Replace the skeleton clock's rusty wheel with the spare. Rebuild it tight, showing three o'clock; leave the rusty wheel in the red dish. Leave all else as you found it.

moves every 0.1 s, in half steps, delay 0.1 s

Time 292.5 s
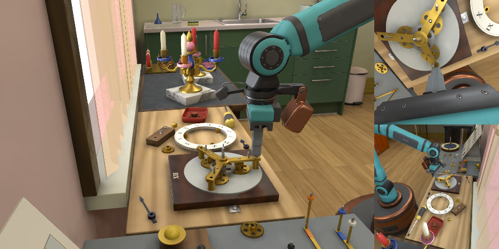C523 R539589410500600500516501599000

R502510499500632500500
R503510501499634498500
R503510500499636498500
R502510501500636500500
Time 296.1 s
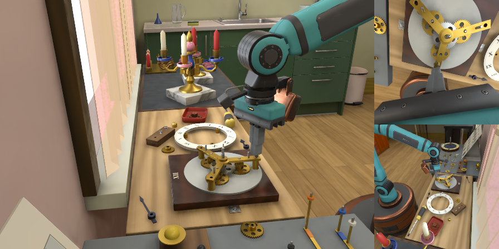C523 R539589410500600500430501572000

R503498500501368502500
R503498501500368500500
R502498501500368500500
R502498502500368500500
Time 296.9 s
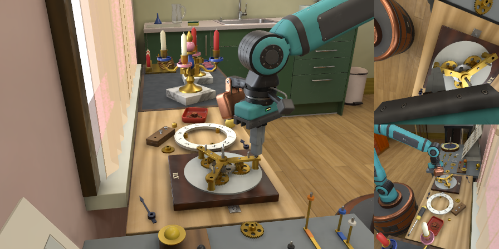C523 R539589409500600500434501425000

R501498502498368501500
R503498501500368500500
R502498502500368500500
R502498500500368500500
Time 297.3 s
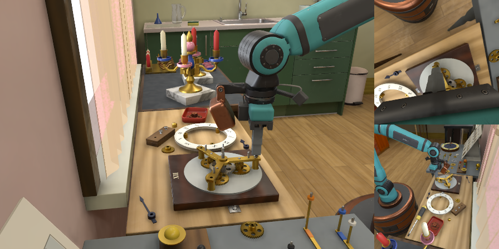C523 R539589410500600500510500400000

R502498500500368500500
R502498501500368500500
R502496501500368500500
R501496501500368500500
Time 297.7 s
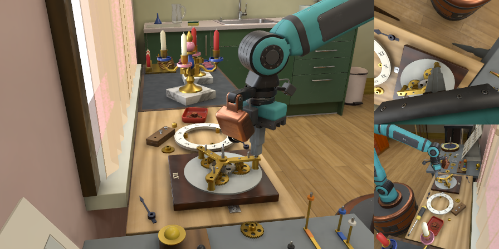C523 R539589410500600500580500440000

R503498501500368500500
R503498501500368500500
R502498502500368500500
R502498500500368500500
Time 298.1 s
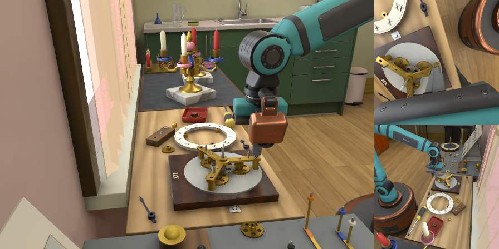C523 R539589410500600500598500517000

R502498501500368500500
R502498501500368500500
R502498501501368498500
R501498502502376499500
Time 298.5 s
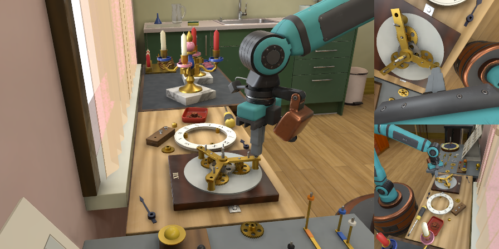C523 R539589410499600500554500584000

R502506499500414500500
R502512499500466500500
R502512500500534500500
R502510502500588498500
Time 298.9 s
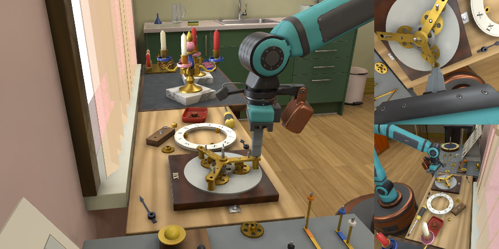C523 R539590410499600500512500599000

R502510502500622500500
R503510501500632500500
R503510501500634500500
R503510500499634498500
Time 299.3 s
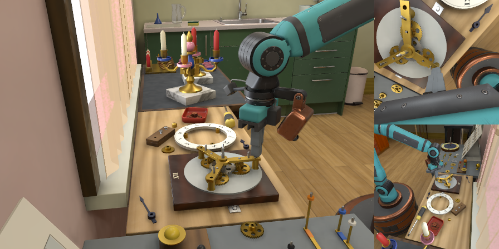C523 R539590410500600500573500568000

R502510501500636500500
R502510501500636500500
R502510500500636500500
R502510500500634500500
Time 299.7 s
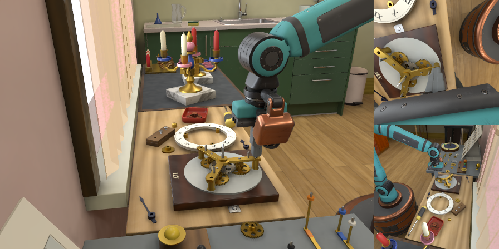C523 R539590410500600500600500492000

R502510500500634500500
R503510501501634502500
R503510501501634502500
R501510501500634500500
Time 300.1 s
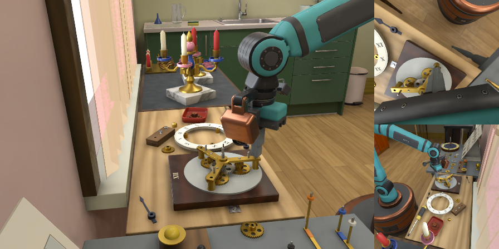C523 R539590410500600500562500422000

R502510501500634500500
R502510501500636500500
R502510500500636500500
R502510500500634500500
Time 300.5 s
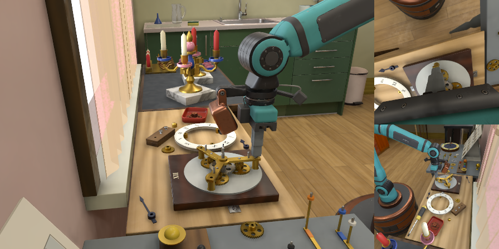C523 R539590410500600500485500401000

R502510501502634499500
R503510501502634499500
R501510502502634499500
R502510501500634500500
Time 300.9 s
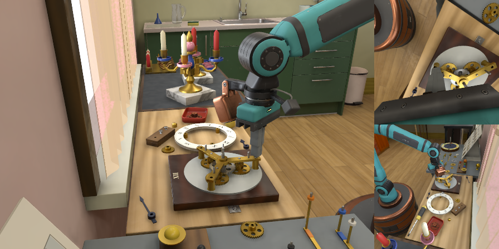C523 R539590410500600500424500436000

R502510501500636500500
R502510501500636500500
R502510500500634500500
R502510502500634498500
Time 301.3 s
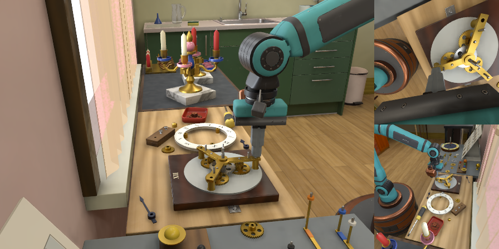C523 R539590410500600500403500523000

R503510501499634498500
R503510501499628498500
R501510501501590499500
hold
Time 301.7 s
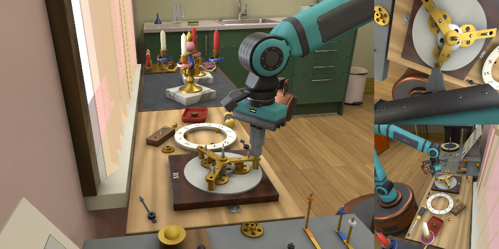C523 R539590410500600499448500585000

R502510501
hold
hold
R502500501
R502492501500494500500
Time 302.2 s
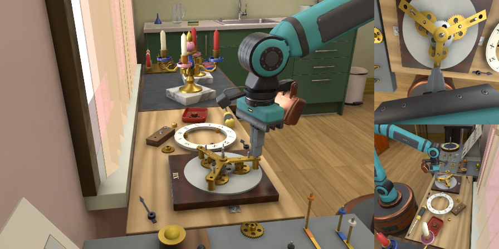C523 R539590410500600500457500590000

R502490501500456500500
R502490501499412502500
R502494501499380502500
R502496501499370502500
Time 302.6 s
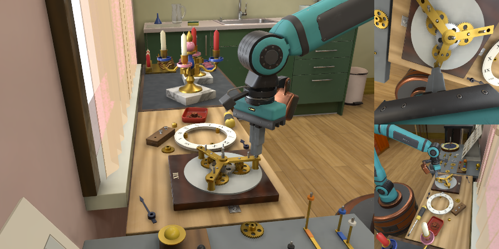C523 R539589410500600500430500571000

R503498500500368500500
R503498501501368502500
R502498501501368502500
R502498500500368502500
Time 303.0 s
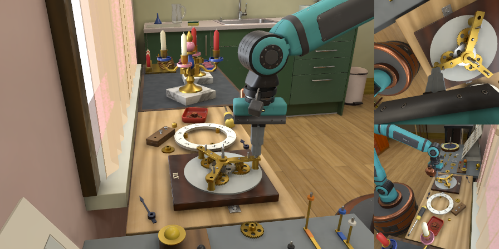C523 R539589410500600500401500487000

R502498500500368500500
R502498501500368500500
R502498501500368500500
R501496501500368500500
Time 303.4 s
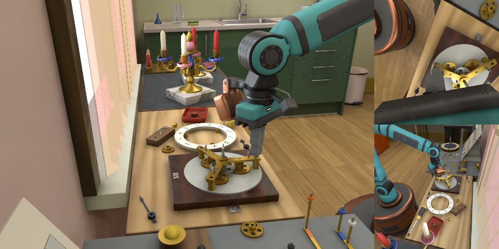C523 R539589410500600500442500419000

R503498500500368500500
R503498501498368501500
R502498502498368500500
R502496502500368502500
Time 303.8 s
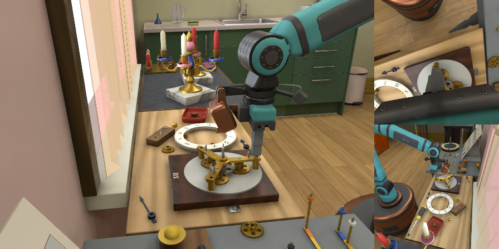C523 R539589410500600500520500402000

R502498500500368502500
R502498501500368500500
R502498501500368500500
R501498501500368500500
